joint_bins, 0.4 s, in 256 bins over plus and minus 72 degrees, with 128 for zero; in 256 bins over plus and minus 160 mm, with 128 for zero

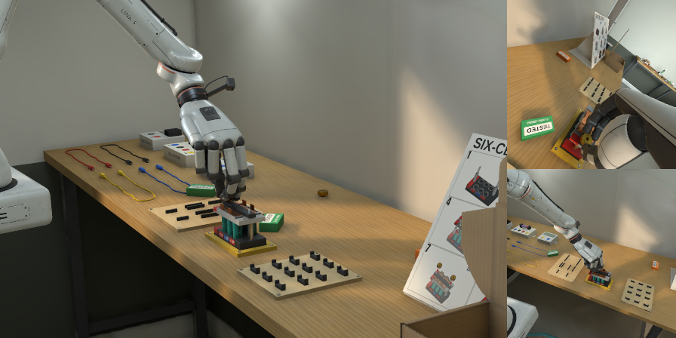R joints 14 18 121 -69 54 105, 515 -239 102, 2 0 -100, -2 -100 0, 16, tips 20 48 176, 34 87 177, 9 84 176, -14 58 84, -30 58 76. Torso joints 510. Camera -331 -1728 567, 51 83 -24, 85 -53 -3

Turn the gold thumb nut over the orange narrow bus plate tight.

129 150 92 147 183 144 1 128 129 127 128 127 128 128 126 128 127 130 126 127 129 126 128
